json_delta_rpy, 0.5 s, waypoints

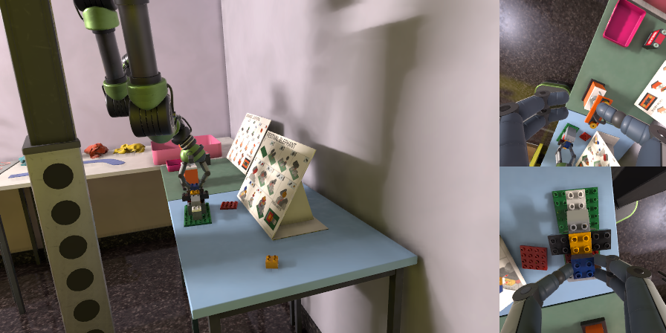R 308 139 108, -4 2 -100, -93 36 5, 25, tips 0 -20 144, 12 22 146, -12 22 146. L 325 612 362, 0 -1 -100, 100 7 0, 35, tips 0 26 129, 12 -26 131, -12 -26 131. Base. Camera -111 -1032 492, 47 84 -26, 86 -50 -6

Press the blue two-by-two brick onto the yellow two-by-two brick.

{"right": {"position": {"x": -0.9, "y": -1.8, "z": -12.5}, "rotation": {"roll": 0.3, "pitch": 0.8, "yaw": -0.5}, "grip": 0.08, "thumb": {"thumb_x": 0.0, "thumb_y": 21.6, "thumb_z": -8.5}, "index": {"index_x": 0.0, "index_y": -20.8, "index_z": -7.9}, "middle": {"middle_x": 0.0, "middle_y": -20.8, "middle_z": -7.9}}, "left": {"position": {"x": 0.0, "y": 0.0, "z": 0.1}, "thumb": {"thumb_x": 0.0, "thumb_y": -0.7, "thumb_z": -0.2}, "index": {"index_x": 0.0, "index_y": 0.4, "index_z": -0.7}, "middle": {"middle_x": 0.0, "middle_y": 0.4, "middle_z": -0.7}}}
